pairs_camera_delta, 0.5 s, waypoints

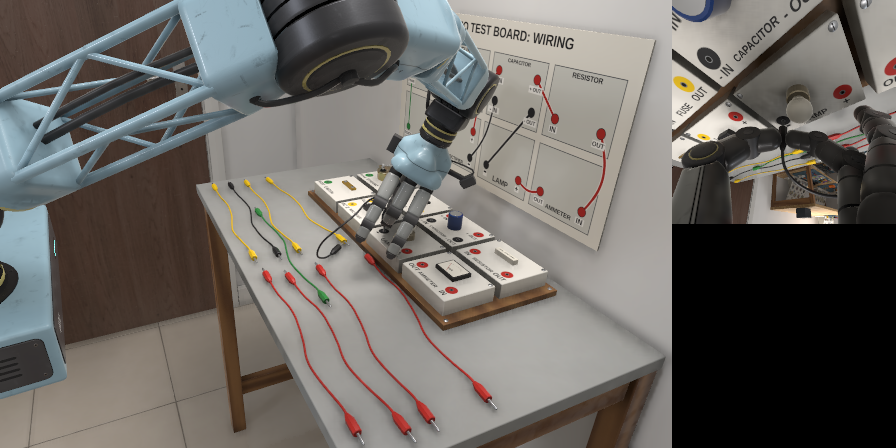R 100 -12 970, -40 77 50, -26 43 -86, 4, tips 0 -15 158, 30 95 176, 0 12 161, -30 95 176. Camera 503, 0 -89 -46

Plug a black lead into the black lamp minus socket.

position x=+1 y=+8 z=+4 rotation rx=-5.1 ry=-0.6 rz=+1.2 grip=-4 thumb thumb_x=+0 thumb_y=+15 thumb_z=-9 index index_x=+0 index_y=+0 index_z=+1 middle middle_x=+0 middle_y=-23 middle_z=-16 ring ring_x=+0 ring_y=+0 ring_z=+0
